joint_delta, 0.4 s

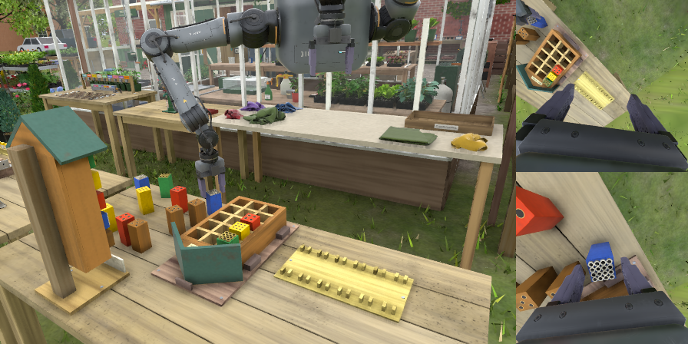R joints 38 87 -100 118 -32 -26 77, 178 -431 99, 0 1 -100, -48 88 0, 65. L joints 143 4 -110 117 -50 40 -152, 318 -40 527, 0 0 -100, 0 100 0, 94. Torso joints 735. Base. Camera 1383 -300 657, -93 3 -38, 5 100 -5

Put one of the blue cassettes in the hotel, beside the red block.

R490482495479518500493503 B500500500
